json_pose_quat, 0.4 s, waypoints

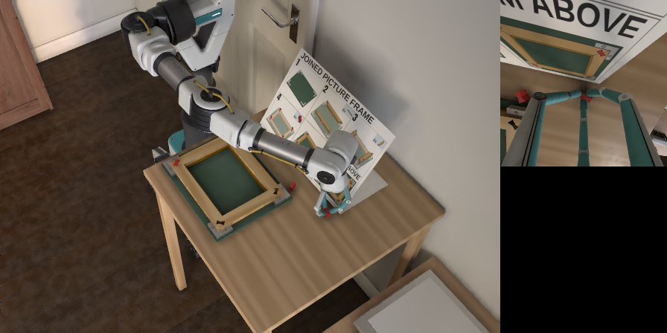R 723 34 869, 0 0 -100, 97 -26 0, 11, tips 0 -12 199, 11 7 199, -10 6 200. Base. Camera 1371 -647 2322, -50 32 -81, 53 85 1
{"arm": {"position": [0.723, 0.034, 0.869], "rotation": [0.001, 0.793, 0.609, -0.002], "gripper": 0.011, "thumb": [0.000, -0.012, 0.199], "index": [0.011, 0.007, 0.199], "middle": [-0.010, 0.006, 0.200]}, "base": [0.000, 0.000, 0.000]}

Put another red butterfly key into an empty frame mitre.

{"arm": {"position": [0.724, 0.034, 0.869], "rotation": [0.001, 0.796, 0.605, -0.002], "gripper": 0.000, "thumb": [0.000, -0.003, 0.197], "index": [0.001, 0.002, 0.196], "middle": [0.001, -0.001, 0.196]}, "base": [0.000, -0.001, 0.000]}
